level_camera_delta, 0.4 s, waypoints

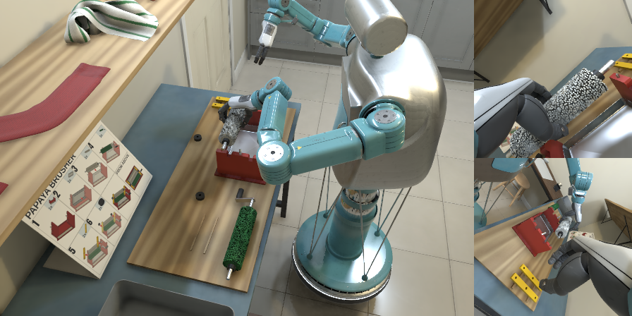R 73 845 1390, -30 95 8, -27 0 -96, 35, tips 15 22 125, 21 72 125, 4 72 125. L -31 898 1069, -24 97 6, 93 25 -26, 49, tips 15 -14 124, 20 -78 125, 4 -79 125. Base. Camera 1086, -2 71 70, 100 2 0

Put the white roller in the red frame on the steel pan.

R500500500500500500501t500500500i500500501m500501500 L515518525500500499486t503461488i500526493m501514497 B500500500
